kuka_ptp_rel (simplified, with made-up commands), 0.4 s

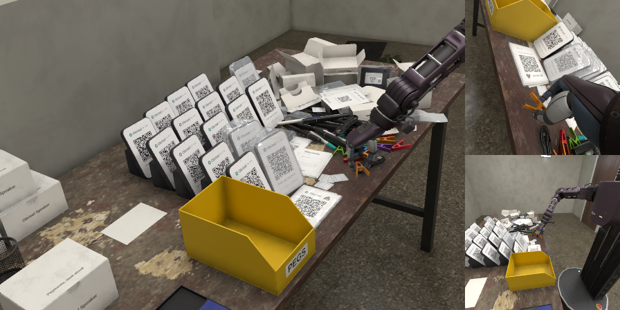R joints 83 67 -123 111 -134 21 -146, 429 -227 817, -1 0 -100, 80 60 -1, 7, tips 13 26 105, 13 55 106, 5 37 56, -8 34 50, -18 34 46. Torso joints 677. Camera -38 801 1521, 56 -66 -50, -80 -60 -10

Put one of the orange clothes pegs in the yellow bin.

PTP_REL {A1 2.85, A2 -4.19, A3 5.03, A4 5.35, A5 -0.18, A6 10.49, A7 7.95}
GRIP(0.0)
SET_torso({t1 3.2})
